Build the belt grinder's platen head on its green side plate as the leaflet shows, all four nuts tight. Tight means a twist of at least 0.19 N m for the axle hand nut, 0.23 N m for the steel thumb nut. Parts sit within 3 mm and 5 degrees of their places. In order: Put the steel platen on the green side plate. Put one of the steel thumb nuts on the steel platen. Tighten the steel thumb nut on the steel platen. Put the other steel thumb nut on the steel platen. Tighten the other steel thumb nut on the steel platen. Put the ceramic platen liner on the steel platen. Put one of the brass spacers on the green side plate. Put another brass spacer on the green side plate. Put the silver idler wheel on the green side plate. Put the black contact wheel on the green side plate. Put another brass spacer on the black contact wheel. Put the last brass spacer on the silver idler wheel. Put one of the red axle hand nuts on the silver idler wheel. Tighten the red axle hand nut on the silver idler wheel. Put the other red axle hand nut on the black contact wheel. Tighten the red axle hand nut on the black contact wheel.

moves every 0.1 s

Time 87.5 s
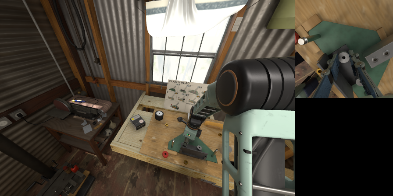C535 R566654339501600498567501575027e545515287

R496499503501553502500
R496499503501553502500
R496499503500548501500e489502502
R496499503500530501500e495501501
R497499503501511501500e499500500
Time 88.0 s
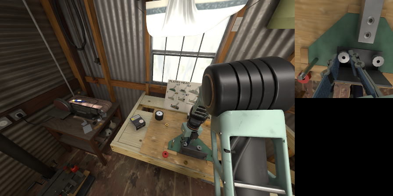C535 R565654339501600498600499506027e538516289

hold
hold
R497499503501521502500
R496500503501540502500
R496500503501530501500e487504503
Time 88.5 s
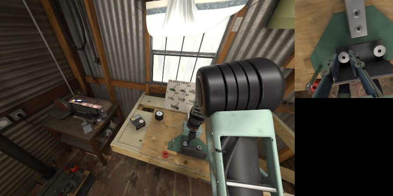C535 R565654339501600498595499469027e535517290

R497500503501511501500
hold
hold
R497500503501496501510
R497500503501490501500
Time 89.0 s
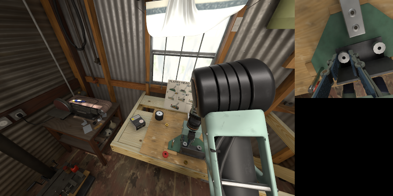C535 R565654340500600499595499469031e534518290

R497500503501472501500
R499500499500454500500
R500500499501446500500
R500500500501445499500
R501500499500445499500
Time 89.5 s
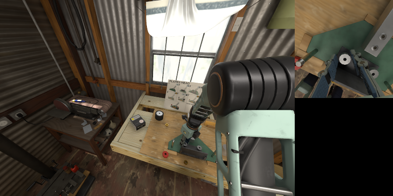C535 R565654340500600499584500555037e541516288

R500500499500445499500
R500500500500446499500
R501500500500445499500
R501499500500445500500
R500499500500445500500
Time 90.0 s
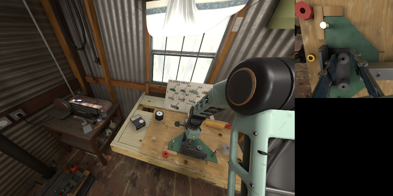C535 R565654340500600499495501600037e550515286

R500500500500445499500
R500501500500445499500
R500500499500446499500
R501500499500446500500
R500500500500446500500
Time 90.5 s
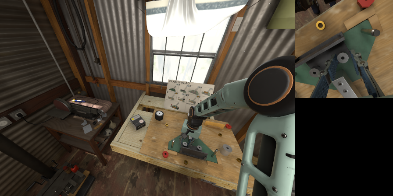C535 R565654340500600499411500545037e558515285

R501500500500446499500
R500500500500446499500
R500500499500445499500e520503497
R501500500500446499500
R501501500500445500500
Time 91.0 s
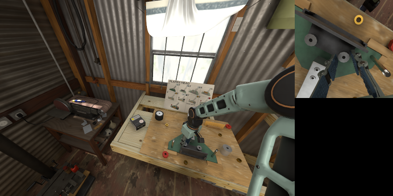C535 R565654340500600499416499446037e568516283

R500501500500445500500
R500500500500445499500
R500500499500445499500
R500500499500445499500
R500501499500445499500
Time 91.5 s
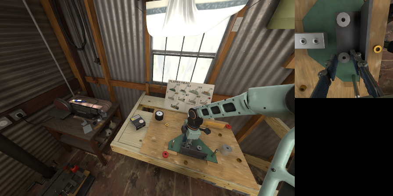C535 R565654340500600499504499400037e577519281

R500501500499448500480
R500500500499467500500
R500500500500490500500
R499500500501508500500
R499500500500521500500
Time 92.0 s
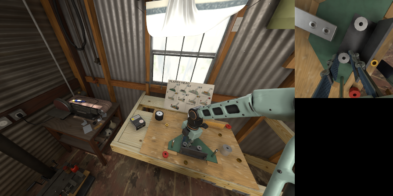C535 R565654340500600499533499406028e582521280

R499500501500536501500
R499500501501548501500
R499500501501554500500
R499500501500555500500
R499499501500555501500
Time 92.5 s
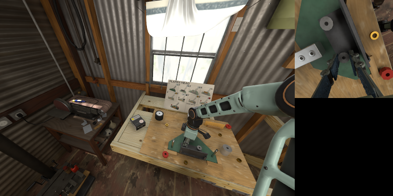C535 R565654340500600498443498418027e573518282

R500499501500556501500
R499499501501554500500
R499499501501554501500
R499499501501554501500
R499499501500555501500
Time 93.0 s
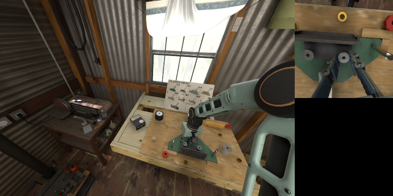C535 R565654340500600499400500508027e563515284

R499499501500554501500
R498499501501554501500
R498499501501555502500
R498499501501554502500
R497499502501555502500
